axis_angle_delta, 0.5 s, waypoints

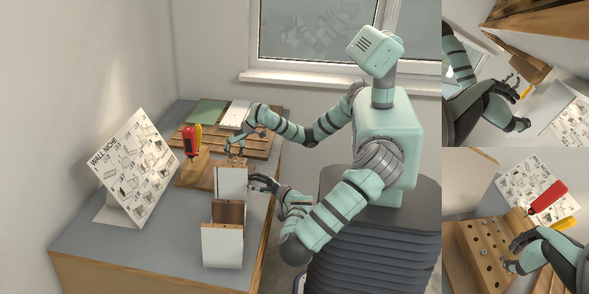R 523 -130 101, 0 1 -100, 94 34 0, 20, tips 12 23 104, 20 56 105, 5 56 105. L 429 36 102, 98 14 13, -14 99 0, 39, tips 12 -13 105, 20 -66 105, 5 -66 106. Base. Camera 254 1094 912, 22 -82 -52, -97 -25 -2

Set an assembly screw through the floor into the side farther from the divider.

right position: 0.0 0.0 -2.3; rotation: -0.74 -0.06 -0.67 0.4; gripper: 2.0; thumb: 0.0 0.0 0.0; index: 0.0 0.0 0.0; middle: 0.0 0.0 -0.1
left position: 4.4 0.4 0.5; rotation: -0.56 0.79 -0.25 0.1; gripper: 4.0; thumb: 0.1 0.1 0.0; index: 0.0 0.0 0.0; middle: 0.0 0.0 0.0
base: 0.0 0.0 0.0
